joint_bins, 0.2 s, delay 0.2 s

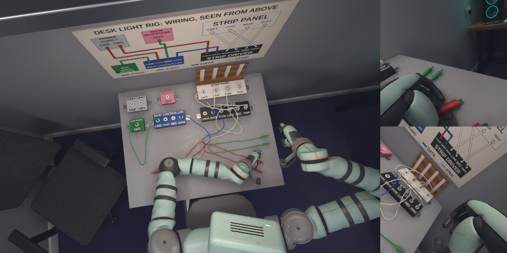R joints 98 103 -52 138 120 -96 93, 421 -261 254, 0 0 -100, 100 0 0, 11, tips 15 23 91, 15 56 92, 5 37 62. L joints 77 10 -77 106 48 -76 118, 339 -223 -1, -24 -44 -87, -88 48 0, 12, tips 14 -22 91, 15 -57 92, 5 -37 62. Torso joints 162. Base. Camera 358 86 1150, 17 -1 -99, -15 -99 -2

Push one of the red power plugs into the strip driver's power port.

128 128 128 128 128 128 128 36 128 128 128 128 128 128 128 128 128 128 128 128 128 128 128 128 17 128 124 128 128 132 128 128 128 128 128 128 128 128
